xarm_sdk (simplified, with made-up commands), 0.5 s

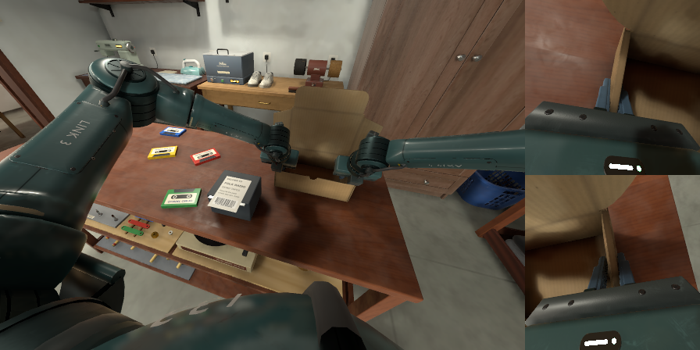R 600 -114 35, 60 -1 -80, 2 -100 2, 19. L 603 107 23, 57 2 -82, -1 -100 -2, 9. Base. Head 17 41. Camera 106 25 416, 72 22 -66, 29 -96 0
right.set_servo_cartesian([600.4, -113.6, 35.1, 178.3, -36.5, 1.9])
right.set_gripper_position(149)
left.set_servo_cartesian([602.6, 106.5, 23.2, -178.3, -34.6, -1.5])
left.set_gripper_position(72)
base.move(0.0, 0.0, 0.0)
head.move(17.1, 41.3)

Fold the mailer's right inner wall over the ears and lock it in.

right.set_servo_cartesian([602.1, -119.0, -0.1, 175.8, -36.2, 3.0])
right.set_gripper_position(95)
left.set_servo_cartesian([604.1, 107.3, 6.7, -176.0, -36.6, -2.9])
left.set_gripper_position(0)
base.move(-0.1, -0.1, 0.0)
